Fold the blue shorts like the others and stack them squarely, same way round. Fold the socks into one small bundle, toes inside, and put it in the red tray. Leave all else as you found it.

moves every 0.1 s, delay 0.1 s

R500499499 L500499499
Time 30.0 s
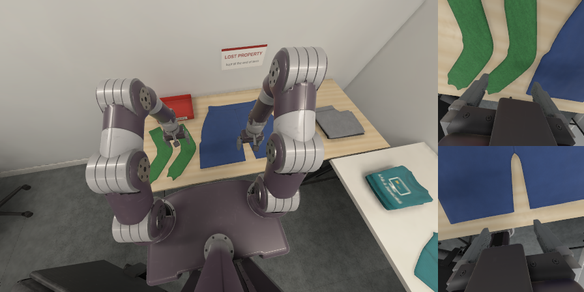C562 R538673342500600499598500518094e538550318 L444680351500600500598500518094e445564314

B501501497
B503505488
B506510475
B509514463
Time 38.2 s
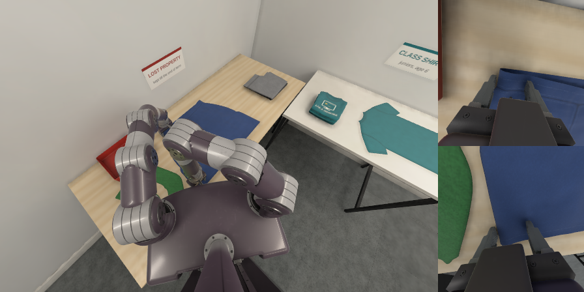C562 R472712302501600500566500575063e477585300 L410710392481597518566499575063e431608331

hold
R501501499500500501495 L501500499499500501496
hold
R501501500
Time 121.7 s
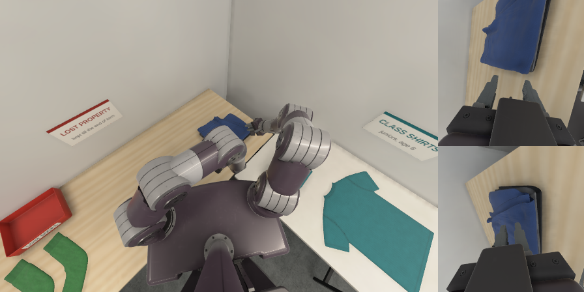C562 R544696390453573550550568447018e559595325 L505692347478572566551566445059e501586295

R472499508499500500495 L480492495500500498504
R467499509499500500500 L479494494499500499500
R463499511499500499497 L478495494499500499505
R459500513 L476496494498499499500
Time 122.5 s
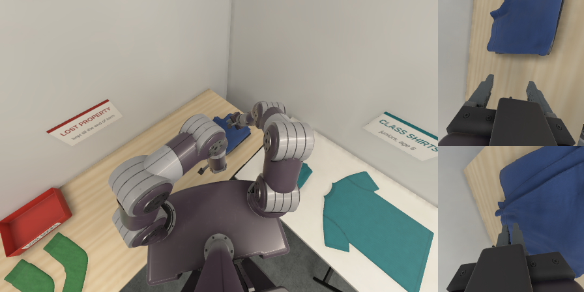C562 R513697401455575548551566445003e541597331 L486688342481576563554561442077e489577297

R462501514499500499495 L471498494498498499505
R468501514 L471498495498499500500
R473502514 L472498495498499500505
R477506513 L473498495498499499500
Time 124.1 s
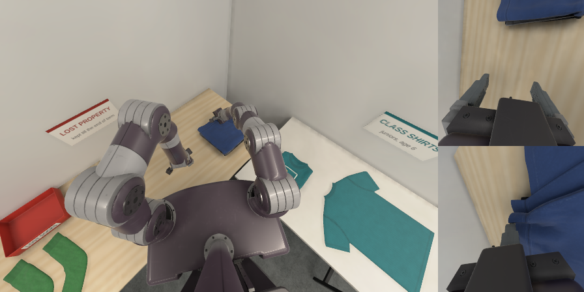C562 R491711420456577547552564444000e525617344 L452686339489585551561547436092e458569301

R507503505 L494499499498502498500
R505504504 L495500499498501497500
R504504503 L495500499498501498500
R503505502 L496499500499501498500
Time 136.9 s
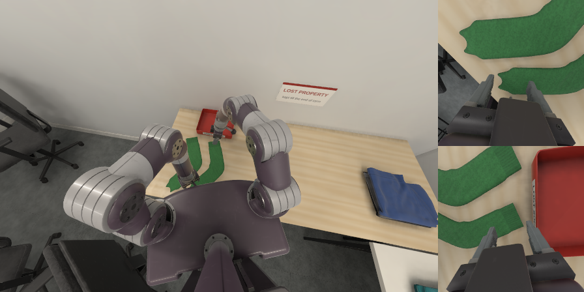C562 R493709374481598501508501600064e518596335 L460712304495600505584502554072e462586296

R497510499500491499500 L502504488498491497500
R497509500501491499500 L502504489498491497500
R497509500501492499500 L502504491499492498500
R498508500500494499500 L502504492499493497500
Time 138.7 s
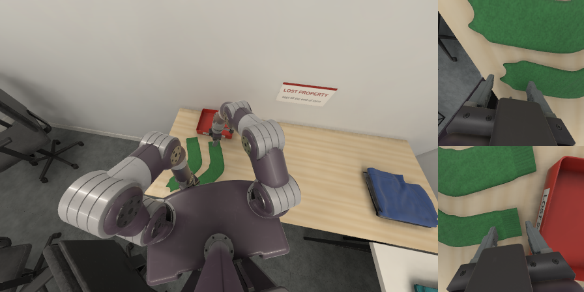C562 R491716375483598498487500599061e516604337 L462716297500600500571500571072e461589294

R502508499 L502508502
R502508499 L502509501
R502508500e500505502 L502509501501501500500e504510509
R502510499 L501509501
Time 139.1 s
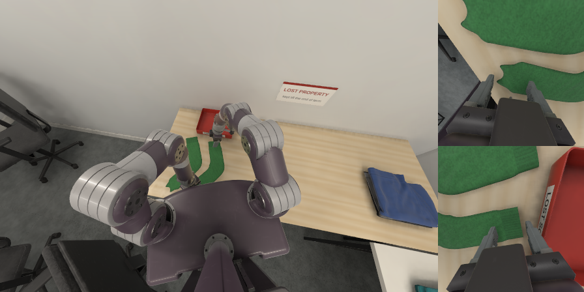C562 R492719375483598498487500599061e516606337 L463719298500600500571500571072e462592297

R501510500 L500509500500501500500
R500508499 L500508499e502509509
R500507499 L500508499
R500505500 L500507499
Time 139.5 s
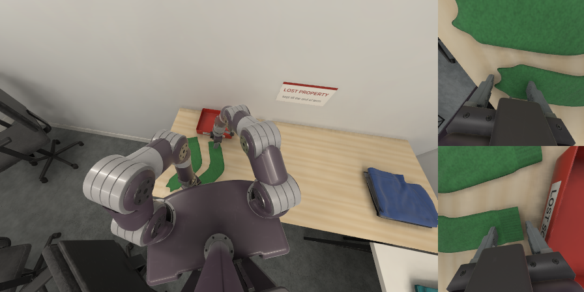C562 R493724374483598497487500599061e516610338 L463724299500600500572500570072e464597301

R500504499 L500505499e502506506
R500502499 Le502503506
L500501499
hold
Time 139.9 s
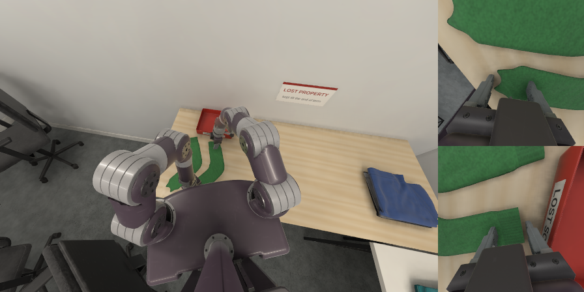C562 R493726375483598498487500599061e516612338 L463726299500600501572499570072e464599303

hold
R500501499 L500501499
R500503499 L500502499
hold
R500503499500500500492 L500502499499500501491
R500503498 L501502500
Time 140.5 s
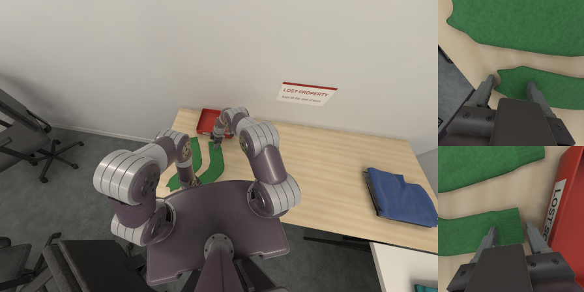C562 R493726375483598497487500599061e516613339 L463726299501600501572499570072e464599304

R500502496501500500488 L502502501499500501484
R500502496 L503502501
R501503495501500500494 L503502502499500500494
R501503495 L503502502
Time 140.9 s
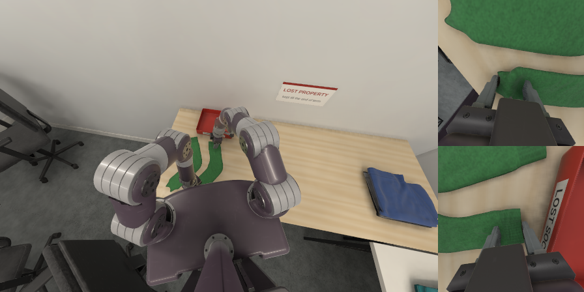C562 R493726374483599498487500599048e516612338 L464726300500600501572499570055e465599304

R500502495500500500494 L503502502499500501493
R501503495 L503502503
R501503496501500501494 L503502502500500501494
R501502495 L503502502
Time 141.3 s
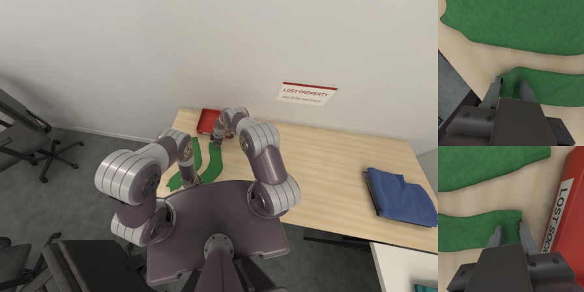C562 R493726373483599497487501599036e516612338 L465726301500600500571500570041e466599304

R500503495 L503502502
R500503496
hold
hold
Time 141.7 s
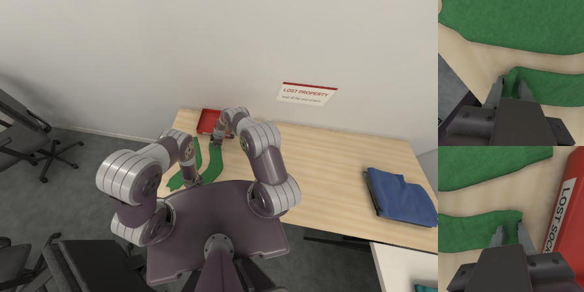C562 R493726372483598498487500599030e516611337 L466726302500600501571499570035e467599304

hold
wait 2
R501502496500500500494 L501502501499500500493
R501501495500500500490 L503502502499500500490
R500501495 L503502502500500500492
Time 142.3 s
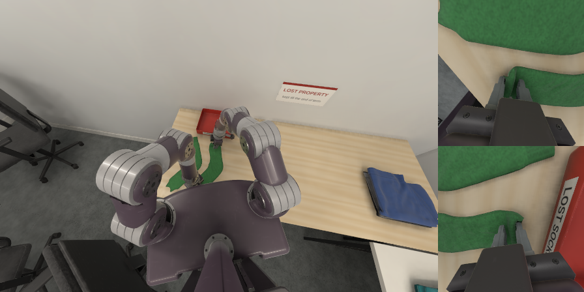C562 R493726371483598498487500599019e516611337 L467726303500600500571499570025e467599304

R500501495500500500493 L503502502500501500490
R500501495 L503502502
R500501496500500500494 L503502502499500501493
R501501495500500500494 L503501502500500501493
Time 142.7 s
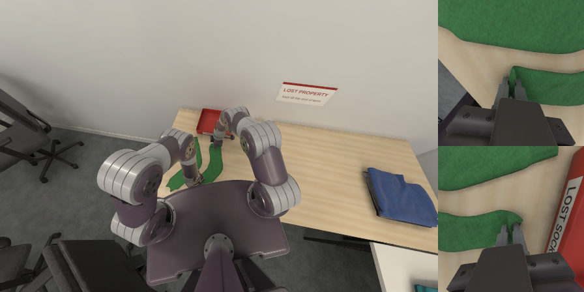C562 R493726369483599498487500599005e516610337 L468726304500600500572499570005e467599304

R501501495 L503502502500500500495
hold
hold
hold
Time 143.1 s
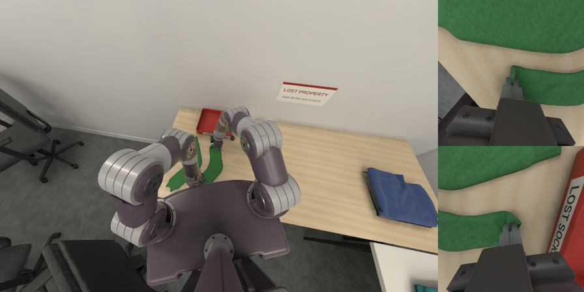C562 R493726368483599498487500599004e516609336 L469726304500600500572500570003e468599304

hold
hold
hold
hold
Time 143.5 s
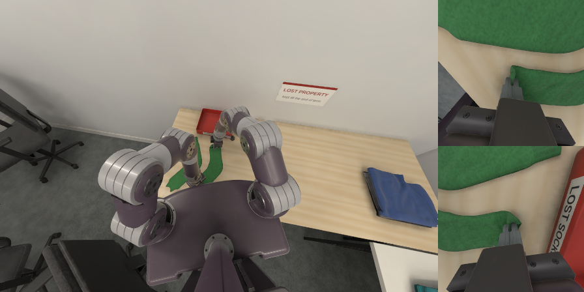C562 R493726368483599498487500599004e516609336 L469726304500600500572500570003e468599304

hold
hold
hold
L500500500
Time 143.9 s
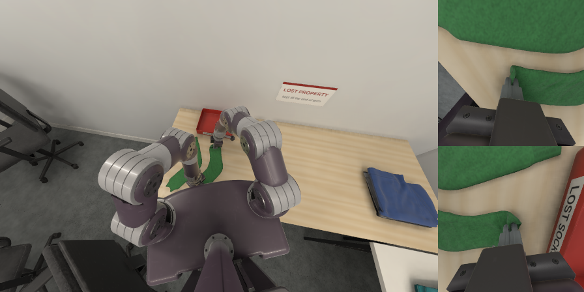C562 R493726368483599498487500599004e516609336 L469726304500600500572500570003e468599304

R499495499 L500495500
R498488499 L499489499
R497483499 L498485499
R497482499501500501500 L497483499
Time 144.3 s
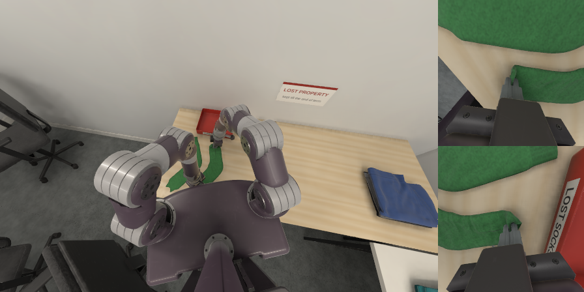C562 R493723368483599498487500599004e515607335 L468723304500600500572500570003e468597303

R496482500 L496482499
R495482500 L495482500
R493482501500499501500 L494484501500499500500
R492483501e499494498 L493485500e494486503
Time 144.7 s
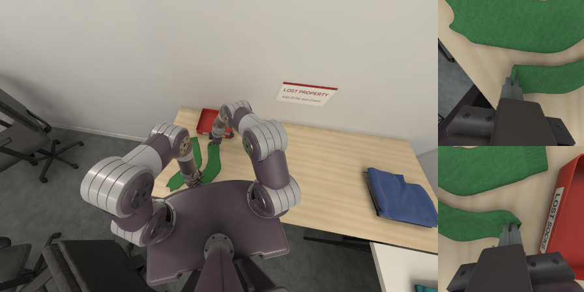C562 R491715368482598499487499599004e515600334 L466715305500600500572499570003e465589302

R491486501500500501500 L492487500
R490489501501500501500 L491489501
R487491501501499502500 L489491501
R483490502501499502500 L486492502500499501500
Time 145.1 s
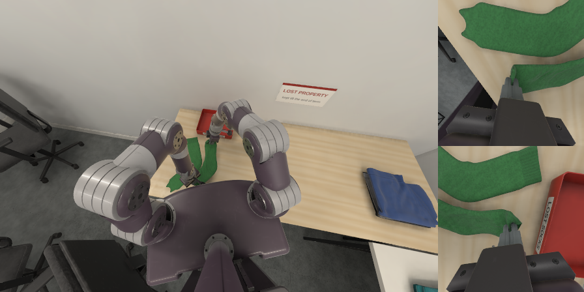C562 R487711369480598499487498599004e514598332 L462711305501600500571499570003e462585302

R481492503501499502500 L483493503
R479493503501499502500 L481494502500499500500
R478495504501499503500 L481496503500499500500
R477496504502499503500 L481497503500499500500
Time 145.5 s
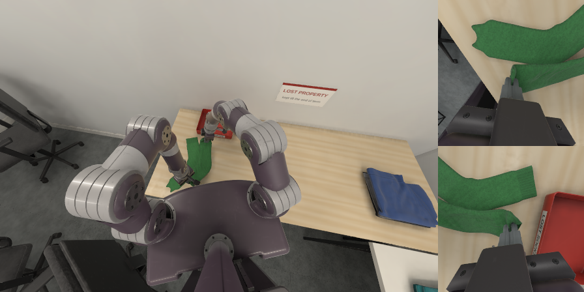C562 R478708371477597501485496599004e511597332 L455708307501600500570499571003e455582302

R478500503501499503500 L481500503
R479502504501499503500 L481504502500499501500
R479507503501499502500 L482507503
R480510503502499502500 L483509503500499500500
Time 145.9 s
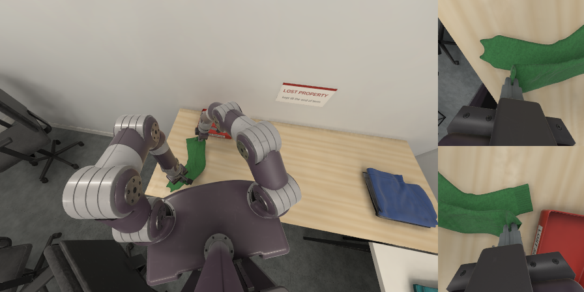C562 R468709373474596502484494598004e507600331 L446709308500600500569500572003e447582303

R482511503502499503500 L484512502500499500500
R483511503 L486513502
R486512502501499502500 L488512502500499501500
R489511501501499502500 L490511502
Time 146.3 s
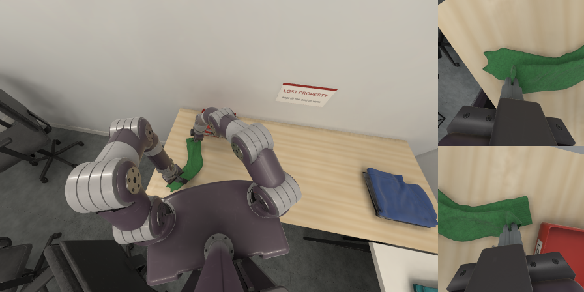C562 R460714375471596503483492598004e503608332 L439715309500600500569500573003e440587305

R491510501501500502500 L493511501501499500500
R493511501501500502500 L494511500501499500500
R494511501 L494510500
R495510501 L495510500
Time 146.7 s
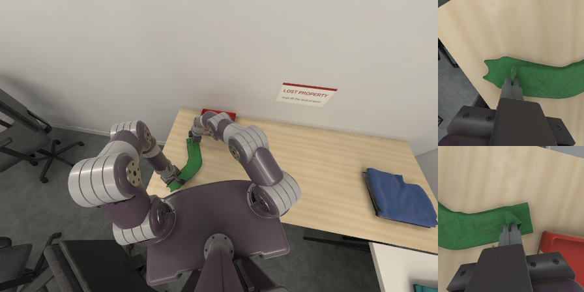C562 R456719375469595504482491598004e501615332 L435720310500600500568500574003e436593306

R496509500501499501500 L497510500
R497508500 L498508501
R498505500 L499504500
R500501499
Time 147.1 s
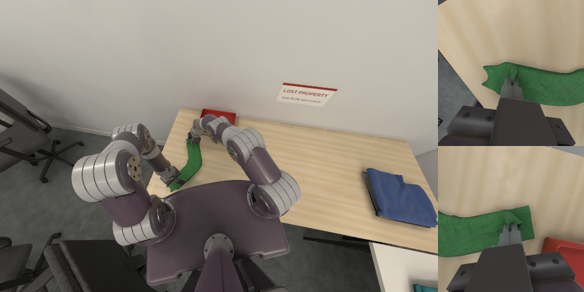C562 R454724376468595504481490598004e500620332 L434724311500600500568500574003e434597307

hold
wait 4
L501499500
hold
hold
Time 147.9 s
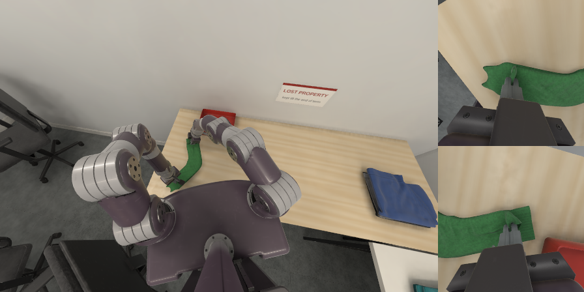C562 R454724376468595504481490598004e500621332 L434724311500600500568500574003e434598307

hold
R500498501500500500505 L499499498500499500510
R500498503500500500517 L497499496500499500524
R500498505 L496499494
R500498506500500500515 L496499493500500500518
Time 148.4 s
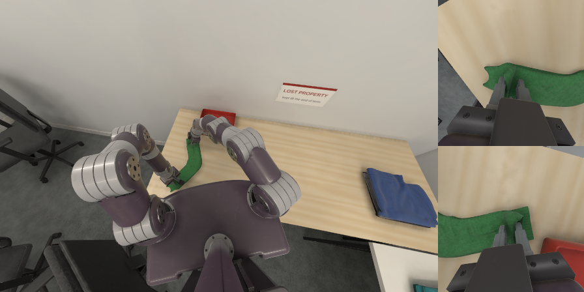C562 R454723377468595504481490598021e500621332 L433724310500600500567500574027e433597306

R499497506 L495498493
R499497506501500500513 L495498493500500500516
R500497506 L495498493
R500497506500501501509 L495498493500500501511
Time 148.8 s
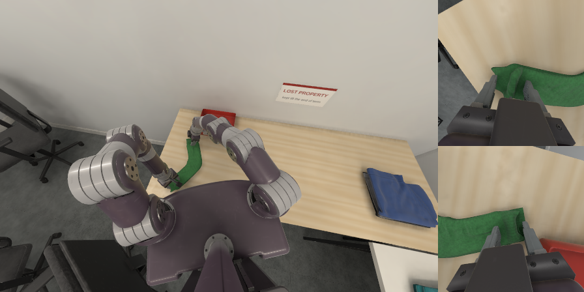C562 R453723379468595504481490598049e500623333 L430724307501600500567499574061e431597305

R500498505 L496499494
R500498504500500500500 L497499495
hold
hold
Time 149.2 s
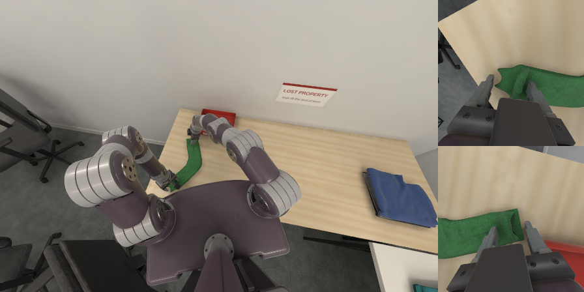C562 R453722382468595504482490598058e501624334 L428724305500600500567500574072e429597303

hold
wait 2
R501498499
hold
hold
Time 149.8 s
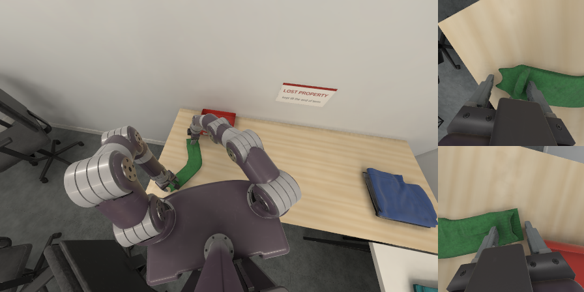C562 R453722382468595504482490598058e501624334 L428724305500600500567500574072e429597303

hold
R503494498 L501502500502500498500
R504489498500500500503 L502506500504500496500e492507497
R504486497 L502508500e494509498
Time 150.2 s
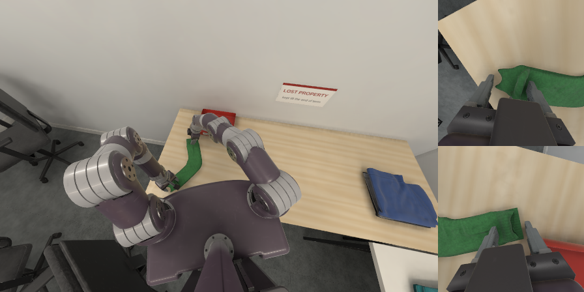C562 R454721382468595504482490598058e501623334 L428725305502600502567497574072e428597303

R505485497 L501508500
R506484497
R507484496 L501501500501500500494
R507483496 L502501500
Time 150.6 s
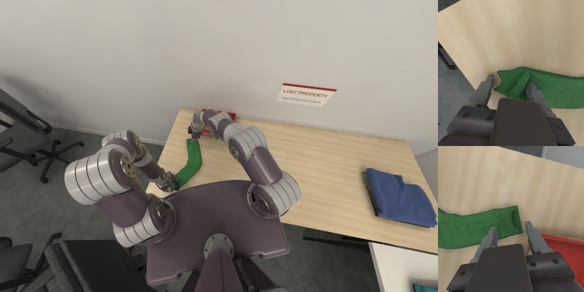C562 R455715381468595504482489598061e501616334 L428728305503600504567495574072e426601303

R508484495500500500504 L503502501500500500488
R510486495500502500500 L504502502
R511487495499505500503 L505502503501501499482
R513488495499510500500 L504501502
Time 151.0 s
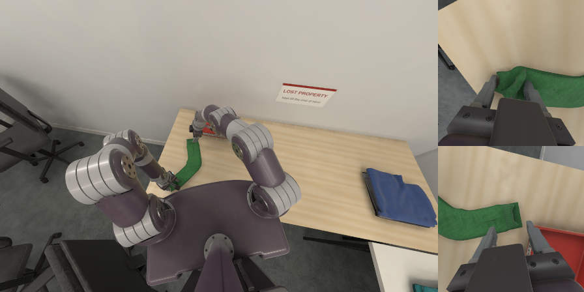C562 R459708379468595505484489598068e503607333 L429728306503600504567494574054e427601303

R514489494499514499503 L503501501499500500494
R516489493499517499500 L503502502
R517488493498518500503 L503502502500500500494
R519489493498518500500 L503501502
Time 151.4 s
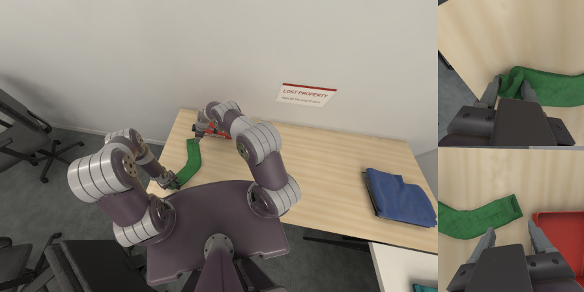C562 R465704377470595511507491599074e505598331 L430728308504600504567494574042e427601304

R520490492499518499503 L503502502500500501494
R521490491499518499500 L503502502
R523490490498518500503 L503502502499500500494
R525491490498518500500 L503502502
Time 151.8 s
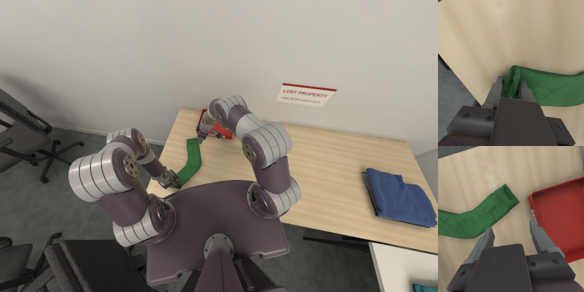C562 R474699373474595517534492594080e508589328 L431728309504600505567494574030e429601305

R525492490499518499503 L503502502500500501494
R526493489499517499500 L503502502500500501500
R527494489499517500503 L503502502499500500495
R527495489498516500500 L503502502
